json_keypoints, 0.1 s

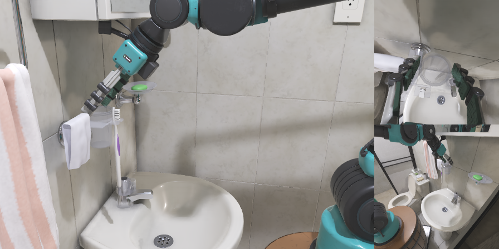R 610 365 1098, 46 45 -77, 69 -72 0, 66. Camera -57 587 1288, 78 -53 -33, -56 -83 1
{"arm": {"points": [555.0, 311.1, 1189.7, 580.5, 395.9, 1098.0, 640.4, 333.8, 1097.7]}}

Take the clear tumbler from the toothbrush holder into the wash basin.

{"arm": {"points": [546.4, 302.1, 1207.0, 580.6, 388.1, 1121.8, 633.2, 333.5, 1121.6]}}
